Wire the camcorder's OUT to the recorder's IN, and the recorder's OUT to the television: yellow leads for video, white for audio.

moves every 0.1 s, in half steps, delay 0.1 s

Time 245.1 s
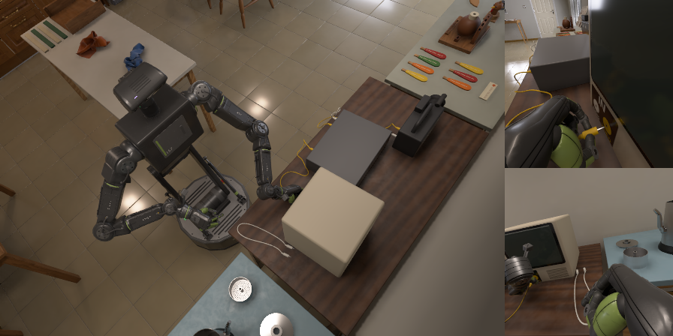C560 R418836381570563534553487416000t521544580i517548624m506544575r490541566l478539560e297813365 L510867403543583464436500423000t518464607i519444609m507455562r490456555l478458550e462814474

L507496497
L505496497
L505496497t503483490i503517489m500500501r500501500l501501501
Lt503481488i504519487
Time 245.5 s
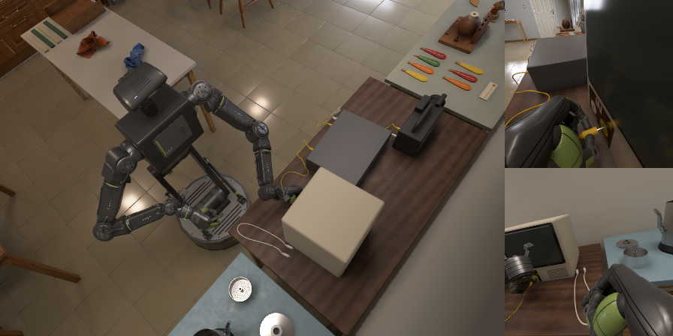C560 R418836381570563534553487416000t521544580i517548624m506544575r490541566l478539560e297813365 L511867402543583464436500423000t518464607i519444609m507455562r490456555l478458550e462814473

Lt503478485i504521484
hold
Lt502483489i504518488m500500499r500499499l500499499
L500498500t502481488i504519487l500499500
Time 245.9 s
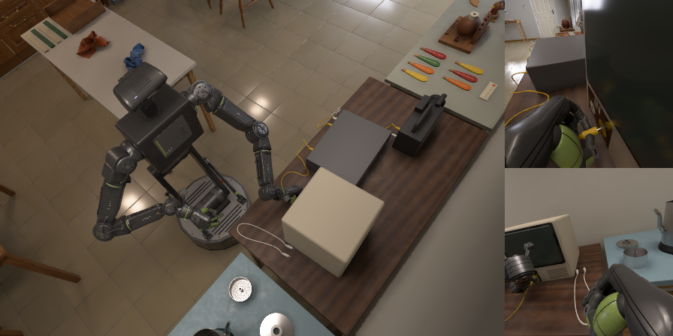C560 R418836381570563534553487416000t521544580i517548624m506544575r490541566l478539560e297813365 L511867402543583464436500423000t518464607i519444609m507455563r490457556l478458550e462814473

L503496496500498500500t503478485i505521484
L507496493500496500500t504476483i506524482
L512494490498496500500t504474480i506526479m500500501r500501500
L514494488498496500500t505472478i507527476
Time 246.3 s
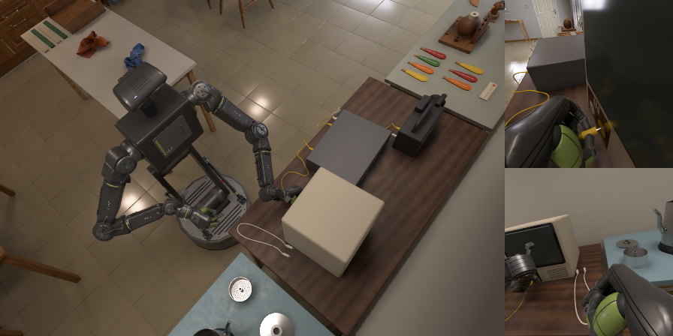C560 R417836381570563534553486416000t521544580i517548624m506544575r490541566l478539560e297813365 L512867401544583465438500422000t517464606i518444609m507455562r490456555l478458550e462813471

L516494486500494500500
L518494485i507528476
L518494487498498498500t506473479
hold
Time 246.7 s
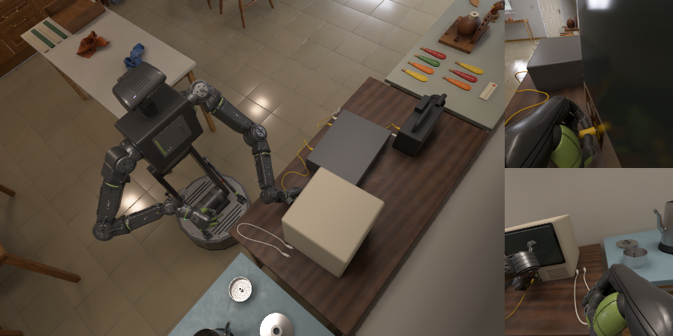C560 R417836381570563534553486416000t521544580i517548624m506544575r490541566l478539560e297814365 L513867400545583467440500420000t515462605i518442609m507455563r490457555l478458550e461813467

hold
L507498497t505477483i506526480
L502498500t502489494i502513493
L502498500500500500500t500501500i500499500
Lt499503500i498498500
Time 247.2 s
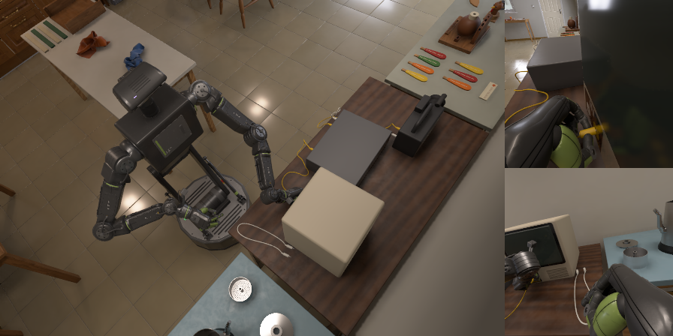C560 R418836381570563534553487416000t521544580i517548624m506544575r490541566l478539560e297814365 L513867400545583467440500420000t516463606i522442610m507455563r490457555l478458550e461813468

Lt500505500i496496499
R495500503 L497496504t501508501i498493499m500501504r500501504l501502503
R479508503500504502500 L488480512t502506501i498493498m500501506l500501503
R457520502501508504500 L479462521i499496499m500500506r500502507l500501504
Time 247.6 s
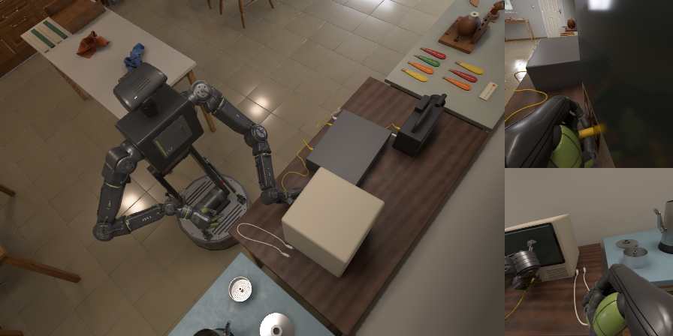C560 R417836381570563534553487416000t521544580i517548624m506544575r490541566l478539560e295813366 L513866399545583467440500420009t516470606i518436609m507456565r490458558l478459552e461813469

R437532503501512508500 L469448534500504500500i500500499m500500506r500501504l500501502e525494546
R423544503501516510500 L462438549500506502500i500501500m500500505r500500504l501502504
R413550501502518510500 L460436567502508502500m500501504r500500502
R407554500504518511500 L460440579502508502500r500500502l501501503
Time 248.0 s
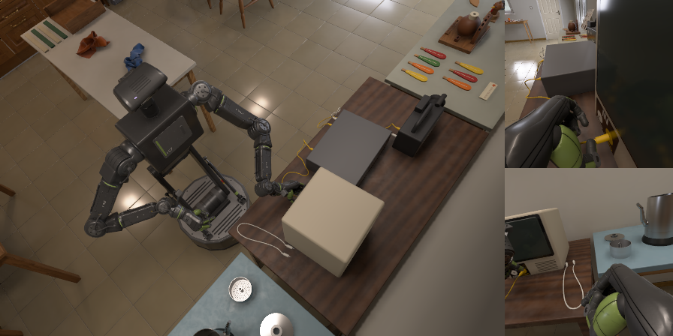C560 R402845380569567527544491411000t521544580i517548624m506544575r490541566l478539560e282808372 L506854408544583465438500422012t517472606i517434608m507456573r490459563l478461556e467812483

R405554500504518511500e444456526 L470458593502506502500r500500502e521488590
R407556500502518510500e452454521 L482474607503502505500r500500502l500500502e518482600
R417548502502516510500 L491486612r500501501e509480602
R431540502503514509500 L495492613502498502500e503476604
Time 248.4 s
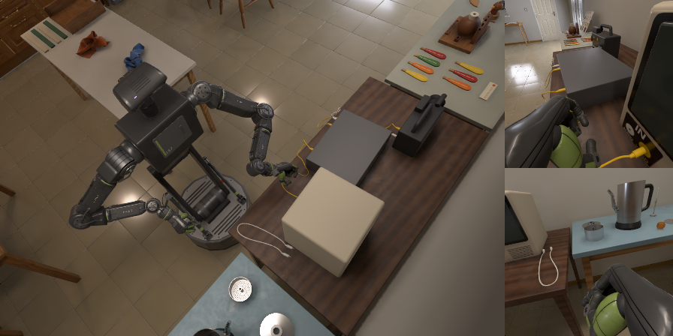C560 R382857380567572520532497405000t521544580i517548624m506544575r490541566l478539560e271798377 L500846429541584465435500424011t517472606i517434608m507457574r490459566l479461559e470808504

R447530500503510507500 L496494611504496503500e499470601
R462522500503508507500 L498494607504496503500e496462596
R482510501 L498496595e493456586
L496494580502498502500
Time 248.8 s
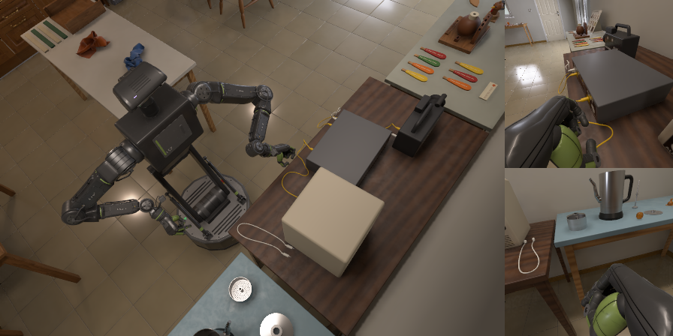C560 R371864380565574517525501403000t521544580i517548624m506544575r490541566l478539560e268795379 L500845453540585467437500423011t517472606i517434608m507457574r490460566l479461560e470800526

L497496558501498504500
L498498540502498502500
L499498520
hold
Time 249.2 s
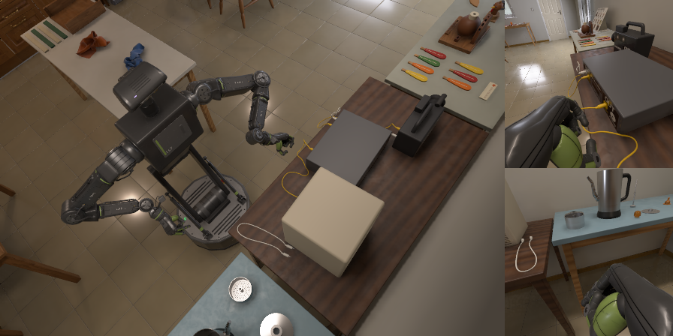C560 R371864380565574517525500403000t521544580i517548624m506544575r490541566l478539560e268795379 L499844465539586468437500422011t517472606i517434608m507457574r490460566l479461560e468794534

hold
hold
hold
R500500500
L500500500
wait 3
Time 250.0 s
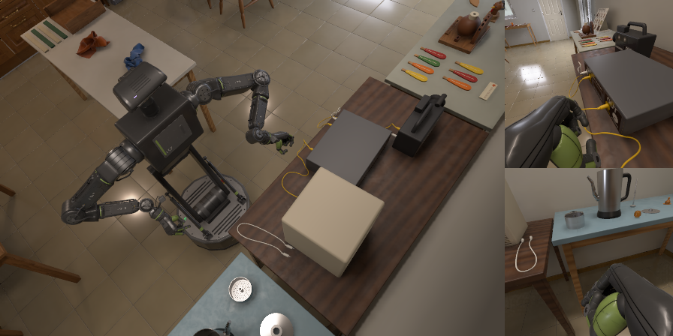C560 R371864380565574517525500403000t521544580i517548624m506544575r490541566l478539560e268795379 L499844465539586468438500422011t517472606i517434608m507457574r490460566l479461560e468794534

B501498499
B503491498
B505482495
B508473492
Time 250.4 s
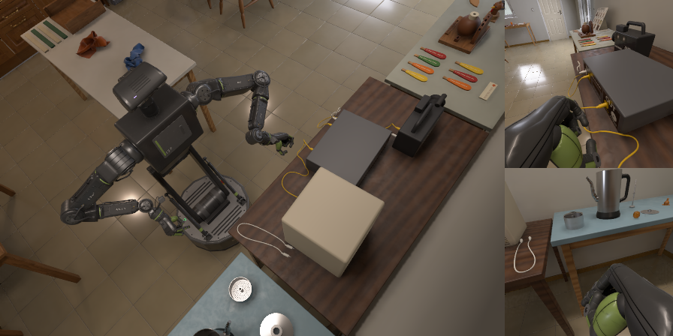C560 R369863377565575516524500403000t521544580i517548624m506544575r490541566l478539560e266795376 L498845461539586468437499422011t517472606i517434608m507457574r490460566l479461560e467794530

R495502491 B510464489
B512456488
B514450486
L500498498 B516445484
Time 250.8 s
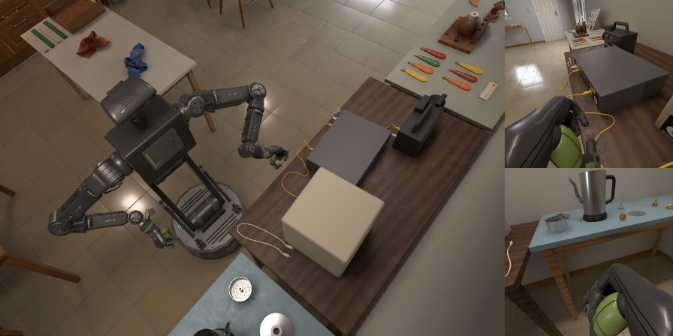C560 R356864359565575514521500402000t521544580i517548624m506544575r490541566l478539560e253795362 L488844438538586466434500425011t517472606i517434608m507457574r490460566l479461560e460795509

B517441483
B517439482
B518438482
B518438482
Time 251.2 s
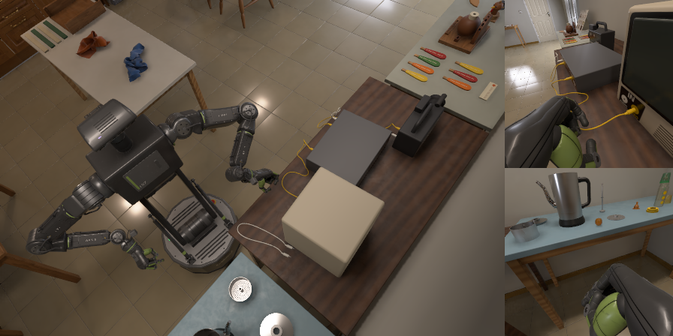C560 R337864334566575510515500401000t521544580i517548624m506544575r490541566l478539560e235795344 L473844406536586465430500429011t517472606i517434608m507457574r490460566l479461560e449794478

B517440483
B516443483
B515448485
B513454487
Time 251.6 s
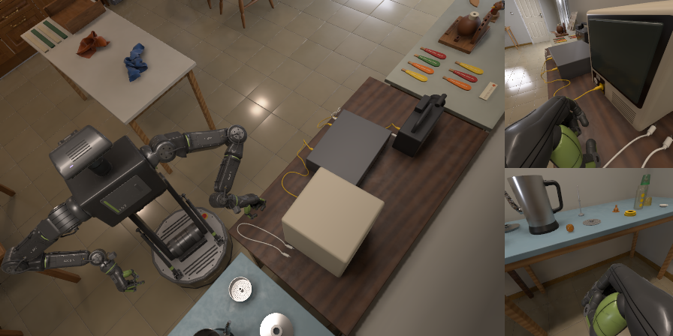C560 R318864312566574507510501401000t521544580i517548624m506544575r490541566l478539560e216795327 L457844376534586463426500432011t517472606i517434608m507457574r490460566l479461560e438794450

B511461489
B509468490
B507477493
B504486496
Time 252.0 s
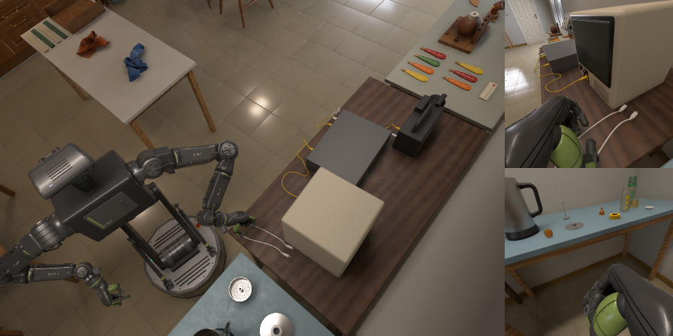C560 R306864300567574505507501400000t521544580i517548624m506544575r490541566l478539560e205795318 L447844360533586462425500434011t517472606i517434608m507457574r490460566l479461560e430794435

hold
hold
hold
hold
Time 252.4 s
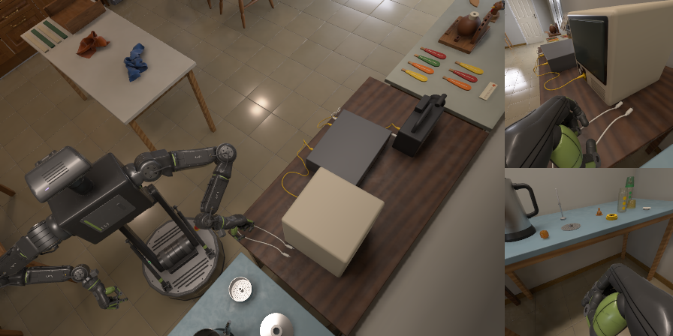C560 R306864300567574505507500400000t521544580i517548624m506544575r490541566l478539560e204795317 L447844360533586462424500435011t517472606i517434608m507457574r490460566l479461560e429794433

hold
hold
hold
hold
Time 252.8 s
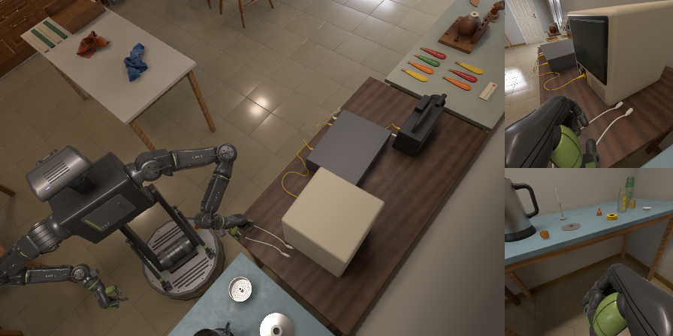C560 R305864299567574505507501400000t521544580i517548624m506544575r490541566l478539560e204795317 L447844359533586462424500435011t517472606i517434608m507457574r490460566l479461560e429794433

hold
L516508490502494498500
L534518477506488499500
L548528463508482499500
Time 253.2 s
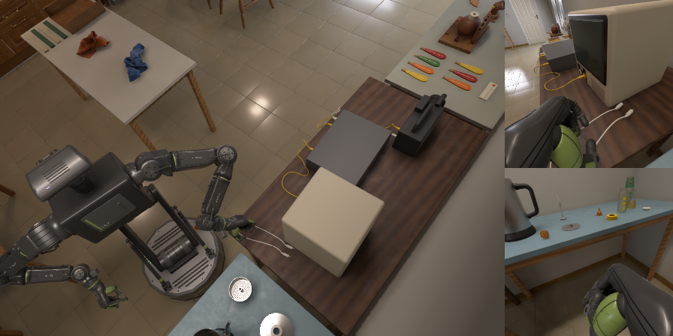C560 R305864299567574505507500400000t521544580i517548624m506544575r490541566l478539560e204795317 L450846357535587465427502431011t517472606i517434608m507457574r490460566l479461560e429798429

L559534456510476498500
L573536456513472496500
L585536458513472496500e495524408
L592532467515474496500
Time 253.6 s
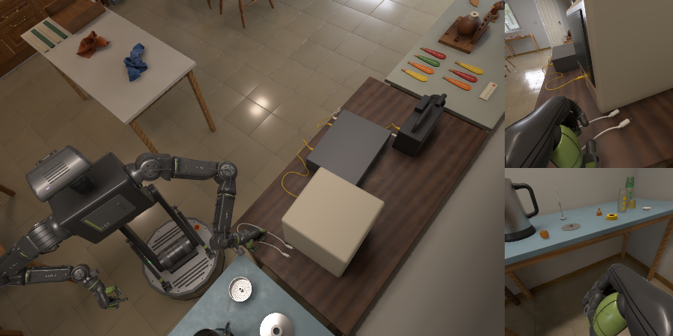C560 R306864299567575505507500400000t521544580i517548624m506544575r490541566l478539560e204795317 L466855348542589481442510419011t517472606i517434608m507457574r490460566l479461560e428806411

L592528477512476498500
L567538488509484497500
L539550496507490497500
L518548501
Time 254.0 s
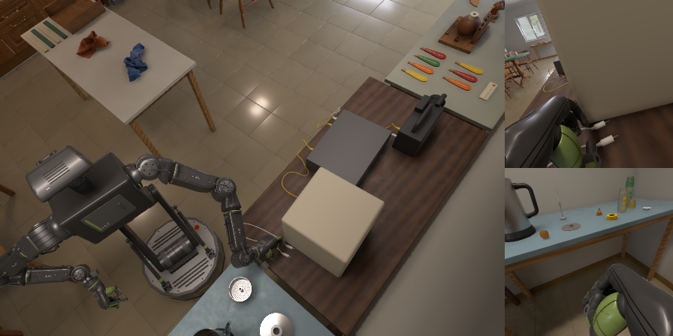C560 R306864299566575505507501400000t521544580i517548624m506544575r490541566l478539560e204795317 L481864345544589494454517413011t517472606i517434608m507457574r490460566l479461560e425808396

L506534501
L500518502
hold
hold
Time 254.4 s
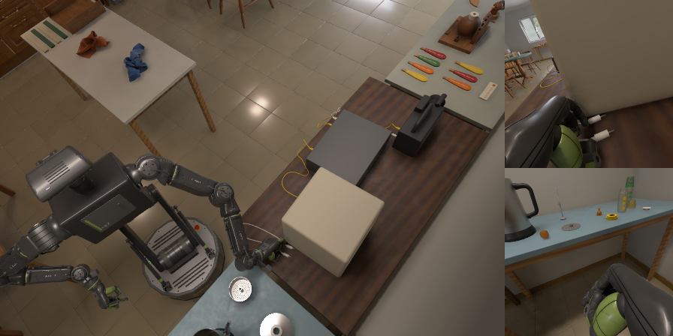C560 R306864299567574505507501400000t521544580i517548624m506544575r490541566l478539560e204795317 L482869345545589494454518413011t517472606i517434608m507457574r490460566l479461560e423810393

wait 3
L497498504
hold
hold
L500496502
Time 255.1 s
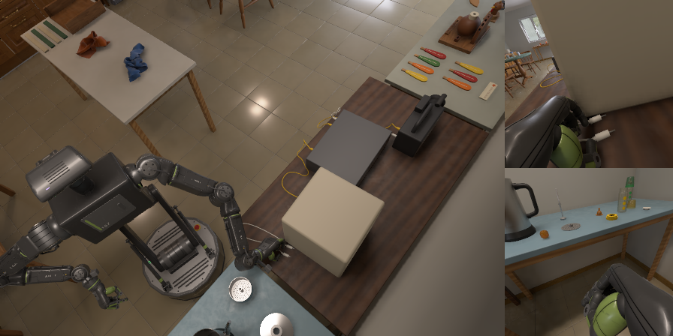C560 R306864299567574505507501400000t521544580i517548624m506544575r490541566l478539560e204795317 L482869345545589494454517413011t517472606i517434608m507457574r490460566l479461560e423810394

hold
L500498502
L504500499
L507502497
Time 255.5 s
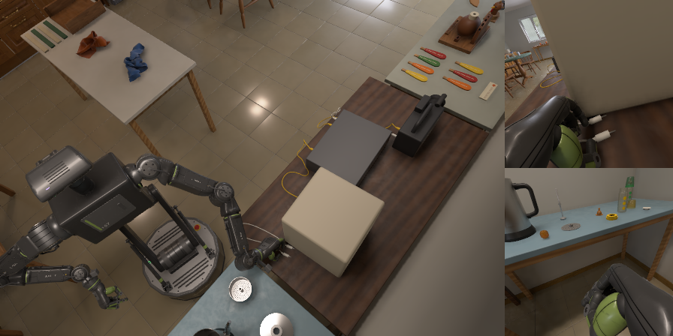C560 R306864299567574505507501400000t521544580i517548624m506544575r490541566l478539560e204795317 L482869345545589494454517413011t517472606i517434608m507457574r490460566l479461560e423810394

L509502495
L509502495
L507502497
L507504497
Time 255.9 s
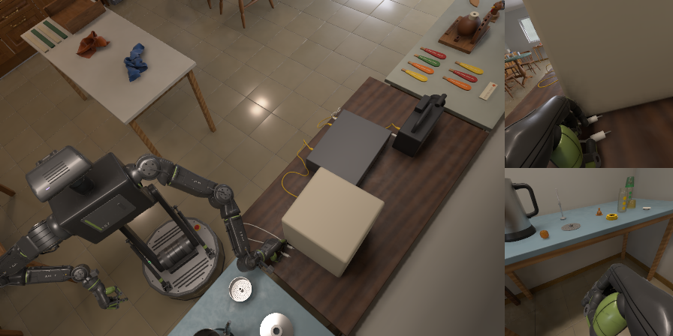C560 R306864299567575505507501400000t521544580i517548624m506544575r490541566l478539560e204795317 L484870344545589494454517413011t517472606i517434608m507457574r490460566l479461560e423810391

L509504497
L509504497
L505504497
L500506500
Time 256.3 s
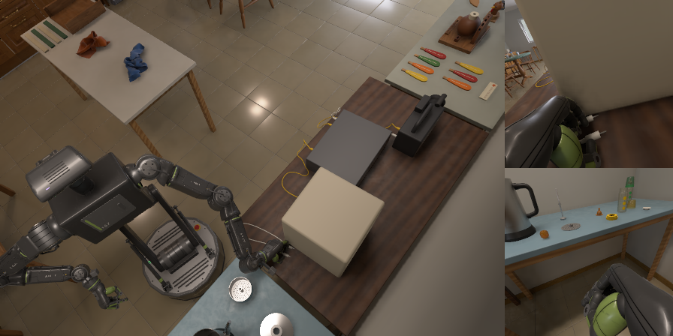C560 R306864299567575505507501400000t521544580i517548624m506544575r490541566l478539560e204795317 L486871343545589494454517413011t517472606i517434608m507457574r490460566l479461560e422810389

L500506502
L500506502
L500506502
L500506502
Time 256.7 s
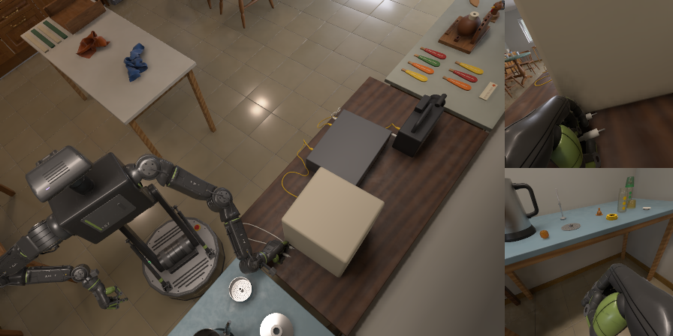C560 R306864299567574505507501400000t521544580i517548624m506544575r490541566l478539560e204795317 L486873343545589494454517413011t517472606i517434608m507457574r490460566l479461560e421810388

L500504502
L498504502
L498504502
L500498502
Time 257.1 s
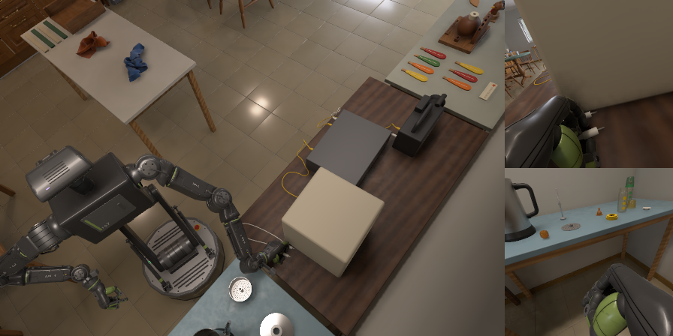C560 R305864299567574505507501400000t521544580i517548624m506544575r490541566l478539560e204795317 L486874343545589494454517413011t518471606i517434608m507457574r490460566l479461560e421810388

Lt500501500
hold
hold
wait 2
L497498495498500502500t500501501
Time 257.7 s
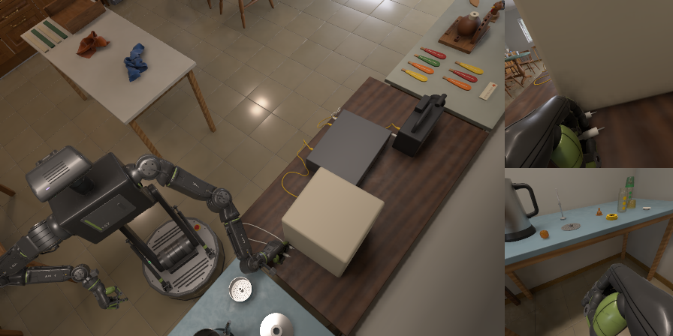C560 R306864299567574505507501400000t521544580i517548624m506544575r490541566l478539560e204795317 L486874343545589494454517413011t518472606i517434608m507457574r490460566l479461560e421810388

L494496489495500503500
L492496489491500505500
L493498491485500506500
L495502495482500510500t500499500
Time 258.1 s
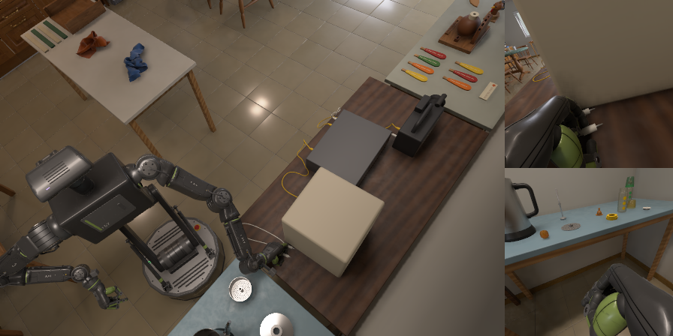C560 R306864299567574505507501400000t521544580i517548624m506544575r490541566l478539560e204795317 L485874340542590488454510412012t518473607i517434608m507457574r490460566l479461560e421810389

L496504497482500510500
L498502500487500506500
hold
hold
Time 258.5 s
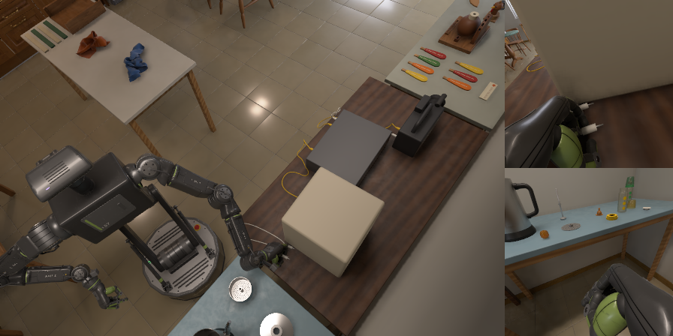C560 R306864299567575505507501400000t521544580i517548624m506544575r490541566l478539560e204795317 L484875339537591480453499411011t518472607i517434608m507457574r490460566l479461560e422811392

Lt500495499i501505500
hold
Lt500496500i501505500
Li500505500
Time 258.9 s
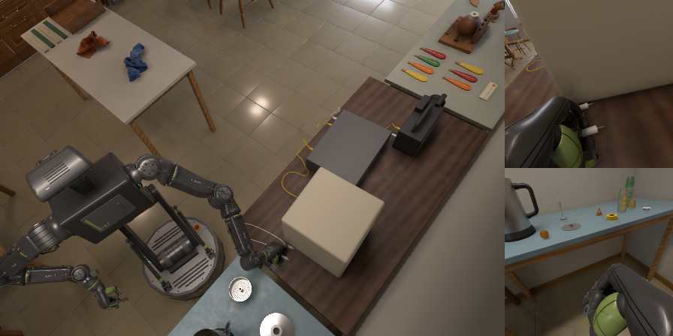C560 R306864299567574505507501400000t521544580i517548624m506544575r490541566l478539560e204795317 L484875339537591480454499411005t518467606i518439608m507457574r490460566l479461560e422811392

Lt500499500i500505500
Lt500498500i500505500
Lt500499500i500501500
Lt501490495i502509494m500500499r500500499l500500499
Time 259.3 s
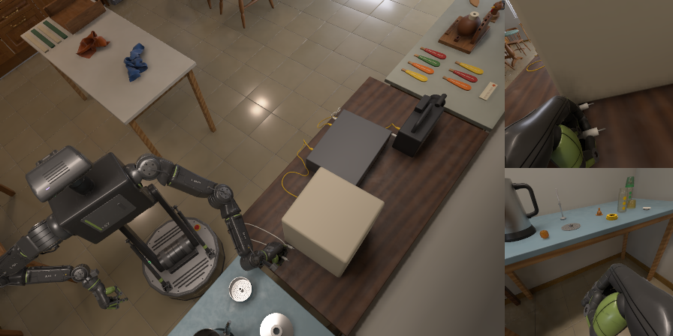C560 R306864299567574505507501400000t521544580i517548624m506544575r490541566l478539560e204795317 L484875339537591480454499411002t518467607i518443608m507457574r490460566l479461560e422811392

Lt502480487i504519486m500500497r500500497l501500497
Lt504474480i506524479
Lt504475482i506524481m500500497r500500497l501499497
Lt504474482i506525480m500500497r500500497l501499497
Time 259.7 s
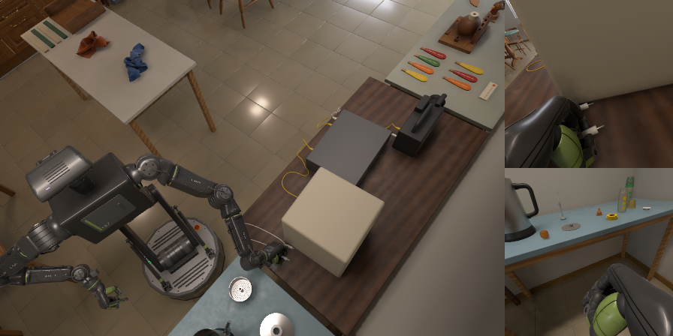C560 R306864299567575505507501400000t521544580i517548624m506544575r490541566l478539560e204795317 L484875339537591480454499411000t519464605i519444607m507457571r490460563l479461556e422811392

Lm500500497r500500497
Lm500500497r500500497l500500498
Li506526479m500500497r500500497l500500498
hold
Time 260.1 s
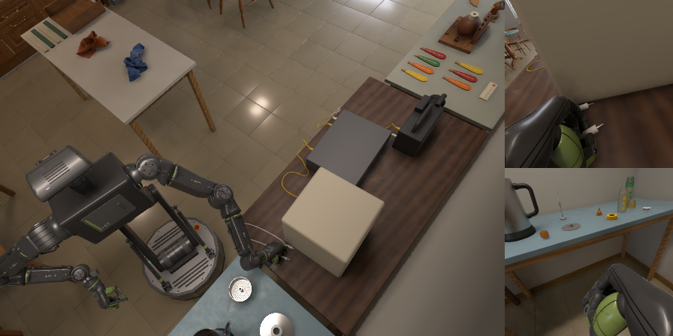C560 R306864299567574505507501400000t521544580i517548624m506544575r490541566l478539560e204795317 L484875339537591480454499411000t519463605i519443608m507457567r490460559l479460553e422811392

L500496500t502475481m500500497r500499498l500499498
L500488502
L500478502
L500462502m500499499r499499499l500499499
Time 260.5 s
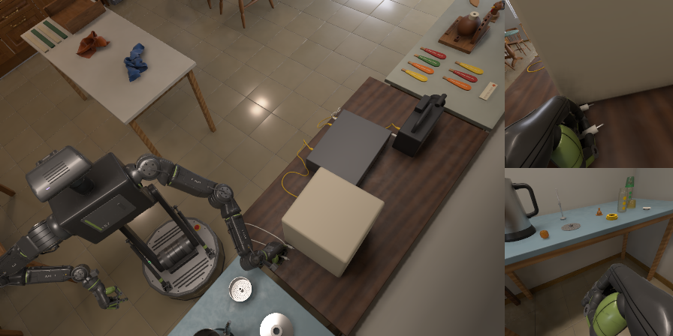C560 R306864299567575505507501400000t521544580i517548624m506544575r490541566l478539560e204795317 L484872340537591480454499411000t519463605i519443608m507457564r491459557l479459552e423810393

L495446503
L482430510498504498500
L467416517499508496500i507527478m500499499r500498499e524478558
L453406527497512493500e524472568
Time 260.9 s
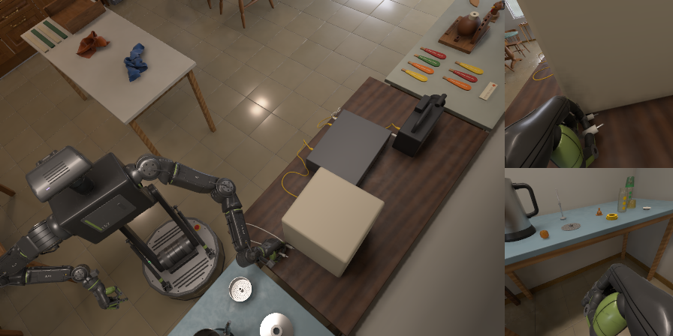C560 R306864299567574505507501400000t521544580i517548624m506544575r490541566l478539560e204795317 L481858341538590478451500413000t519463605i519443608m507455563r490458556l478458551e427806401

L445400532495514493500e520470572
L443396532495516493500e518466567
L443398532495516491500e515464559
L450394535495516491500e514458557
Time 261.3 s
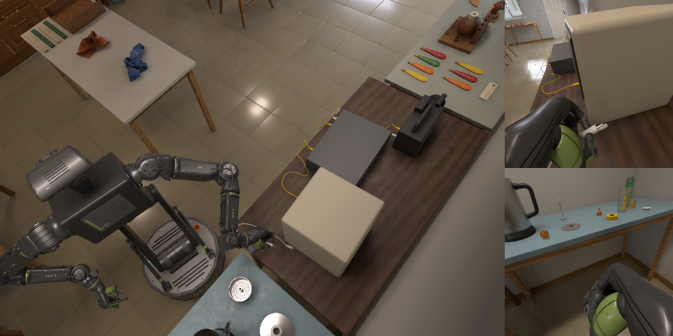C560 R306864299567574505507501400000t521544580i517548624m506544575r490541566l478539560e204795317 L468835348541586470441500419000t519463605i518443608m507455562r490457556l478458551e431799416

L462392537493516493500e514450557
L476388539493516493500e512444558
L486386542493516491500e507438560
L492384543491516491500e502428565
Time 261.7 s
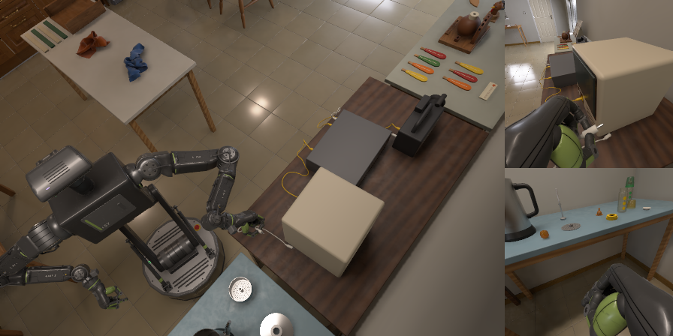C560 R306864299567574505507500400000t521544580i517548624m506544575r490541566l478539560e204795317 L463811356542582461432500427000t519463605i518443608m507455562r490457556l478458551e433787429

L494386542491516493500e498422570
L494390540491516493500
L494398538491514493500
L495414532493512495500
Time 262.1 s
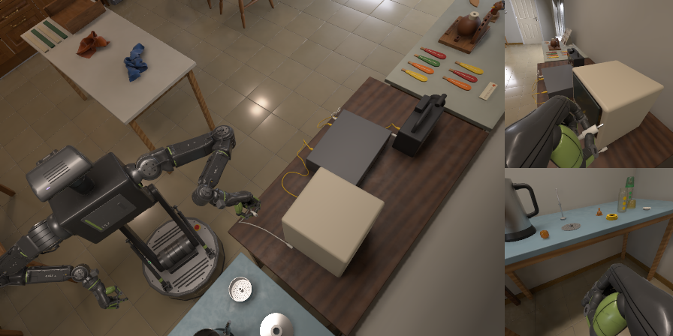C560 R306864299567574505507500400000t521544580i517548624m506544575r490541566l478539560e204795317 L461787365542576450423500436000t518463606i518443608m507455562r490457556l478458551e431770444

L496432524495510495500
L498452516496508497500
L499466510
L501476506498502498500t503476482i507527477
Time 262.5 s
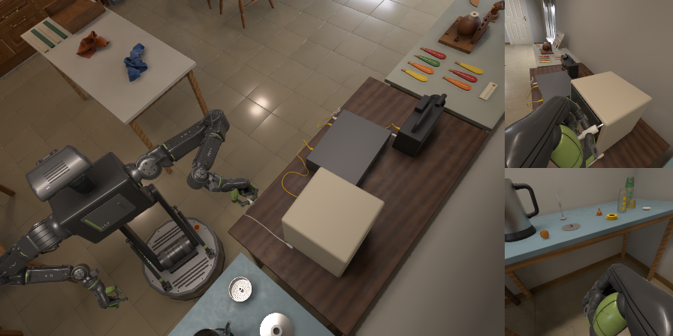C560 R305864299567574505507500400000t521544580i517548624m506544575r490541566l478539560e204795317 L460775369541573445420500440000t518463606i518443608m507455562r490457556l478458551e427760452

L501480506498502498500
L499480506498504500500
L499480506498504500500
L499480508498502498500
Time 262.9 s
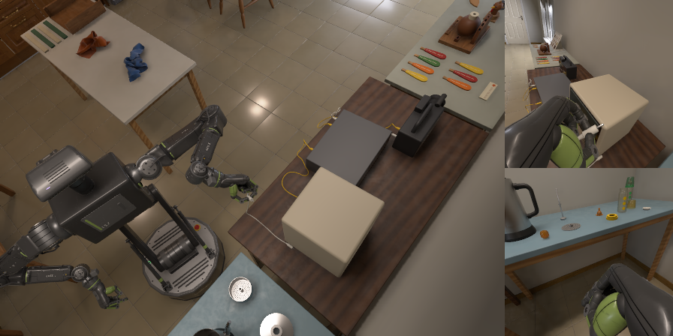C560 R306864299567574505507500400000t521544580i517548624m506544575r490541566l478539560e204795317 L460771370540572443418500442000t519463606i518443608m507455562r490457556l478458551e424756456

L499480506498502498500
L499480506498502500500
L499482506498502500500
L497488504
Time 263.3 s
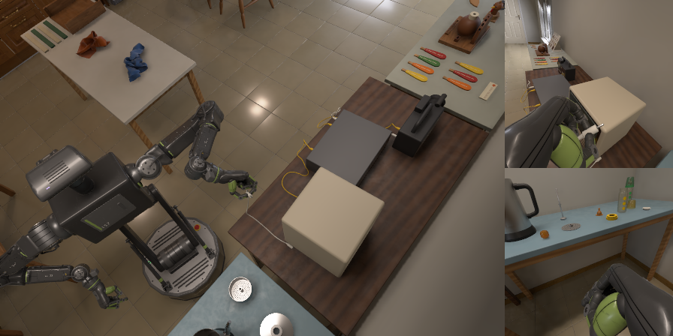C560 R306864299567574505507500400000t521544580i517548624m506544575r490541566l478539560e204795317 L460767372540571442418500443000t519463606i518443608m507455562r490457556l478458551e421753458

hold
hold
hold
hold
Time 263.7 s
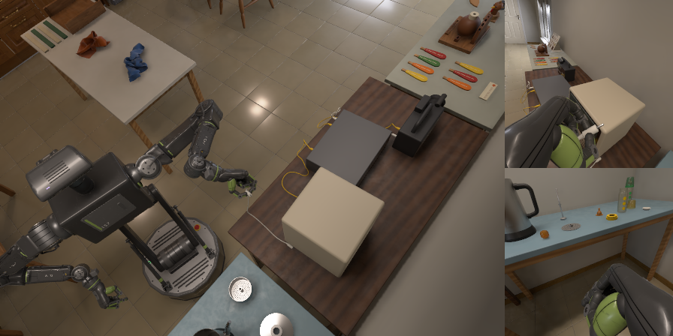C560 R306864299567574505507500400000t521544580i517548624m506544575r490541566l478539560e204795317 L460766372540571442418500443000t519463606i518443608m507455562r490457556l478458551e421753458

hold
L501500496
hold
hold
